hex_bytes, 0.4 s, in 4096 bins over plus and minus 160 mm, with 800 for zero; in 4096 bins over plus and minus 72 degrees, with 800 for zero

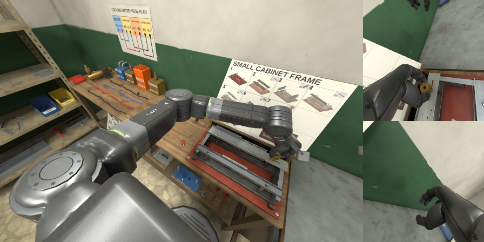R 620 341 104, 53 84 4, 77 -51 39, 33, tips 15 23 124, 24 70 125, 7 71 125, -10 40 66, -22 39 60. L 383 455 240, 0 100 1, -100 0 -8, 23, tips 16 -28 124, 23 -66 125, 6 -66 124, -10 -40 62, -21 -40 56. Base. Head 34 46. Camera 579, -1 72 69, 100 1 0

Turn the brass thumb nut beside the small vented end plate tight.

804802802800800800A928008008008008008008008008008008008008008008008077FF80C7FD7FEA46EBE80080080080280680C8008008008017F47DF8027FC7EF800800800800800
